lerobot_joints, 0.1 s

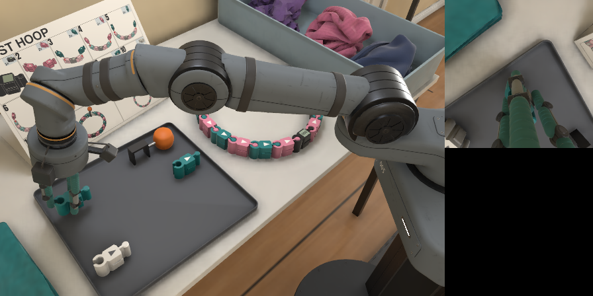R joints 12 -10 74 34 -21 73 -70, 785 -54 57, 18 -2 -98, 73 -67 15, 42. Torso joints 740. Base. Camera 493 463 766, -4 -68 -73, -100 3 3
{"j1.pos": 11.5, "j2.pos": -9.8, "j3.pos": 73.5, "j4.pos": 34.3, "j5.pos": -21.3, "j6.pos": 72.8, "j7.pos": -69.7, "grip.pos": 32, "t1.pos": 739.9, "forward.pos": 0.0, "left.pos": 0.0, "turn_left.pos": 0.0}

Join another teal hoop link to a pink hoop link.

{"j1.pos": 11.8, "j2.pos": -9.3, "j3.pos": 69.4, "j4.pos": 36.0, "j5.pos": -22.3, "j6.pos": 76.4, "j7.pos": -69.3, "grip.pos": 25, "t1.pos": 739.9, "forward.pos": -0.1, "left.pos": -0.2, "turn_left.pos": 0.0}
